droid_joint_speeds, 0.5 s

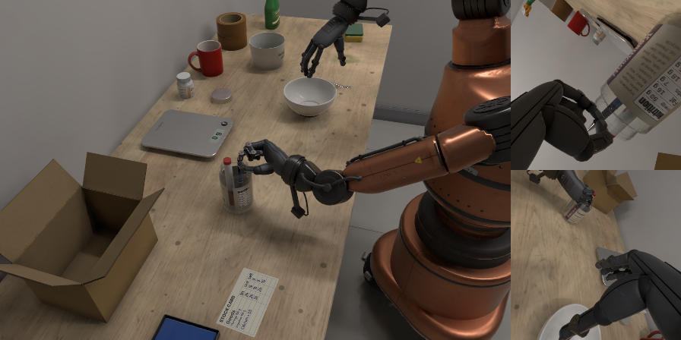R joints -22 10 -37 136 22 -5 -42, 413 -253 193, 0 0 -100, 100 0 0, 81, tips 13 -10 103, 18 89 104, 3 90 105, -11 90 102. L joints 7 94 35 43 -113 -39 -49, 722 -122 128, 91 -40 1, 40 91 -4, 0, tips 15 -29 90, 16 -46 91, 5 -38 54, -8 -36 48. Torso joints 226. Camera 958 511 722, -30 -67 -68, -89 45 -5

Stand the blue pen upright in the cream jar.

[0.00, 0.00, 0.00, 0.00, 0.00, 0.00, 0.00, 0.00, 0.000, 0.000, 0.000, 0.000, 0.000, 0.000, 0.000, 0.000, 0.000, 0.000, 0.000, 0.000, 0.00, 0.00, 0.00, 0.00, 0.00, 0.00, 0.00, 0.81, -0.002, 0.026, 0.005, -0.004, -0.030, 0.004, 0.000, 0.001, 0.007, 0.000, 0.002, 0.006, 0.000]
